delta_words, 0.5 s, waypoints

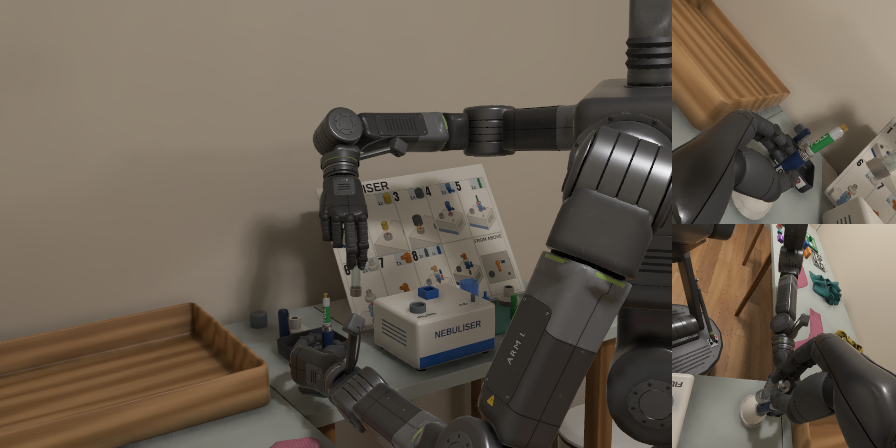R 14 387 1283, 0 100 -1, 6 -1 -100, 7, tips 15 35 124, 24 57 126, 6 56 125, -10 43 56, -22 42 51. L -40 524 1260, 23 10 97, 97 0 -23, 13, tips 15 -32 124, 25 -60 126, 7 -60 125, -10 -43 56, -22 -42 51. Base. Camera 600, -1 25 97, 100 5 0

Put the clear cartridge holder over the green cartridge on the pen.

R left 42 up 21 near 13 tipnear 1 ccw 33 tipright 1 close 7t502515495i498490496m500494497r500500500l501499501 L left 1 down 3 near 1 tipaway 0 close 13t500477492i497512496m499510496r500500500l501501501
